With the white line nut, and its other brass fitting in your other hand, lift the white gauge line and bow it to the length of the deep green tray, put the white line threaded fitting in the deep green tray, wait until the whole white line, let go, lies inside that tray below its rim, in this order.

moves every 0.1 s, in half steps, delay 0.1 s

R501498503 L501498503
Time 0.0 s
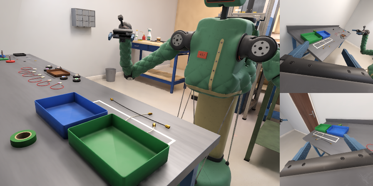C520 R475517503497523403400500503110e486597641 L607514365404517520519488598110e722601405

R501504492504498501500 L485502507495502496500
R500512475508496503494 L458510517488508492494
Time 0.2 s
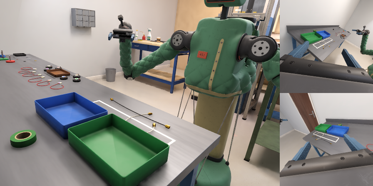C520 R475517503497523403400500503110e486597641 L607514365404517520519488598110e722601405

R498520457513494507500 L430520524481512487500
R498526444516492508486 L412530528476516483492
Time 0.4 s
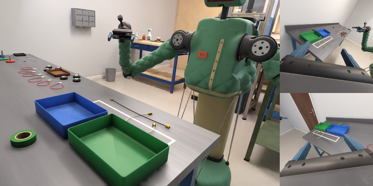C520 R475518500498526403400499502110e484594641 L601515367405522523522493597104e722598403

R498530440520490509500 L401534533474520483500
R500530441521488507490 L403534534473522480490e450454438
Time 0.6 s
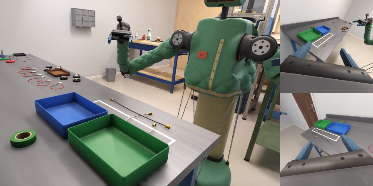C520 R475522493500532405400496498096e478589640 L591519370408530526528500596096e720594398

R501530443521488507500 L407534535473522480500
R501532443520488509488 L408534533472524482488
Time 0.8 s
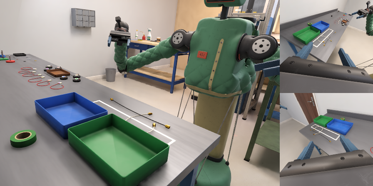C520 R475525487503539408400494494086e472583637 L581523373413539530535506593086e715589392

R500532445520488509500 L413536531474524483500
R501532448521488507488 L415534530474526483488
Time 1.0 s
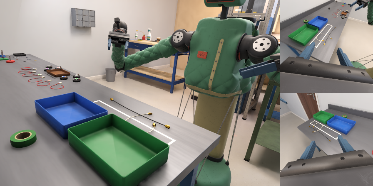C520 R474529480506546411401491489074e467578632 L571527376418547534544512589074e709585386

R501532449521486507500 L420534529476526483500e398486460
R502532452521486507490 L422534530476528483490
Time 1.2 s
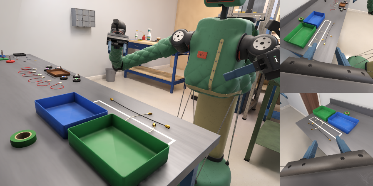C520 R474533475508553416402489484062e463576626 L563531379425555537553517583062e700582381

R503532455519486507500 L427534527478530484500
R503530456519486507493 L429534526478532484493
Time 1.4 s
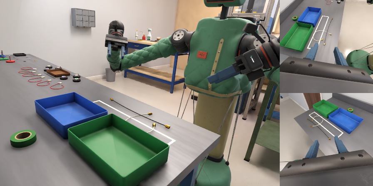C520 R474536469511559420403488478052e460575618 L555535382432563539562520576052e690581378

R501530460519486507500 L436534524480530485500
R501532460521484507495 L439534523480530485495
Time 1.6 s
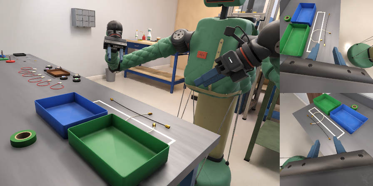C520 R474540465514565425405488472045e458575611 L547539384441569542572521566045e680579375

R502534463519484507500 L443534523482532485500
R501532466519486507500 L447534519484532486500
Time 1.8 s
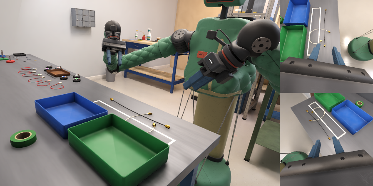C520 R474544461516571431407488466040e456575604 L541543387450575543580521556040e671577373

R502532469520486505500 L451534519486534485500e422474487
R502530469520484505500 L453534520486536485500e436448478
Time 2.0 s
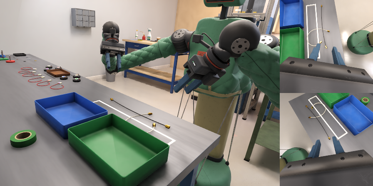C520 R474547458518574435408488462040e454574599 L536546388456579544585520548040e662576372

R501532473518484504500 L456532516488534485500e450428472
R502532475518484504500 L461532514488534485500e454422473
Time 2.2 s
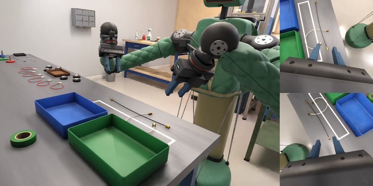C520 R474551454521580443412491454040e453574593 L530551391470584545593516533040e656571370

R503532478518484504500 L466532513490536486500e450426478
R503534478520482505500 L468534514492536487500e445428483
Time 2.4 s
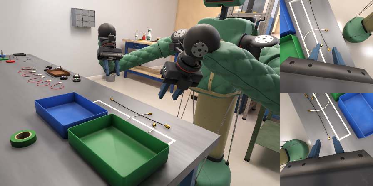C520 R474555451523583450414493449040e453574588 L526555392480587545597512520040e652563367

R500530481518484504500 L471532511494534487500e447436488
R501528485516486503500 L478528509496532488500e450446493
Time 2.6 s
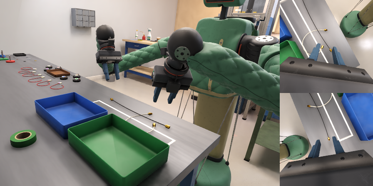C520 R474559449525587457418495443040e452573583 L522559393490589545599507507040e647555365

R503522491512488502500 L485522507497526490500e455458497
R503516492510490501500 L490516505498520493500e462470499
